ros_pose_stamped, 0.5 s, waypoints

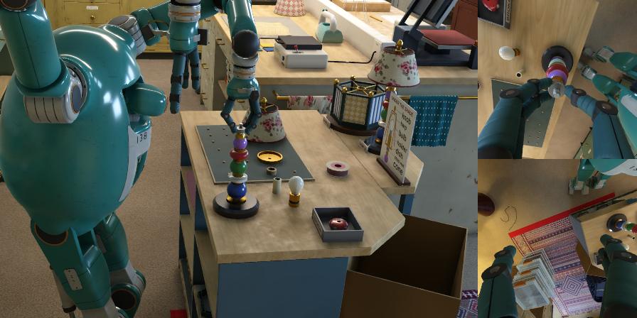R 308 -315 1248, 0 0 -100, 0 100 0, 126, tips 0 -75 146, 12 74 147, -12 74 147. L 383 113 1014, 0 0 -100, -87 -49 0, 16, tips 0 18 145, 12 -15 146, -12 -15 146. Base. Camera 542 -1457 1651, -9 90 -42, 99 13 6
right_pose: {position: {x: 0.3079, y: -0.3149, z: 1.2480}, orientation: {x: 0.000, y: 1.000, z: -0.001, w: 0.001}}
right_gripper: {position: 0.1261}
right_thumb: {thumb_x: 0.0000, thumb_y: -0.0749, thumb_z: 0.1456}
right_index: {index_x: 0.0115, index_y: 0.0736, index_z: 0.1467}
right_middle: {middle_x: -0.0115, middle_y: 0.0736, middle_z: 0.1467}
left_pose: {position: {x: 0.3831, y: 0.1134, z: 1.0145}, orientation: {x: -0.862, y: 0.507, z: -0.001, w: 0.001}}
left_gripper: {position: 0.0164}
left_thumb: {thumb_x: 0.0000, thumb_y: 0.0184, thumb_z: 0.1452}
left_index: {index_x: 0.0115, index_y: -0.0155, index_z: 0.1461}
left_middle: {middle_x: -0.0115, middle_y: -0.0147, middle_z: 0.1462}
base: {forward: 0.0000, left: 0.0000, turn_left: 0.000}

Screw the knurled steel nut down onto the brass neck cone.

right_pose: {position: {x: 0.3078, y: -0.3148, z: 1.2488}, orientation: {x: 0.000, y: 1.000, z: 0.000, w: 0.004}}
left_pose: {position: {x: 0.3828, y: 0.1138, z: 1.0143}, orientation: {x: -0.439, y: 0.898, z: -0.002, w: 0.001}}
left_gripper: {position: 0.0016}
left_thumb: {thumb_x: 0.0000, thumb_y: 0.0011, thumb_z: 0.1380}
left_index: {index_x: 0.0115, index_y: -0.0033, index_z: 0.1417}
left_middle: {middle_x: -0.0115, middle_y: -0.0008, middle_z: 0.1412}
base: {forward: 0.0001, left: -0.0002, turn_left: 0.000}
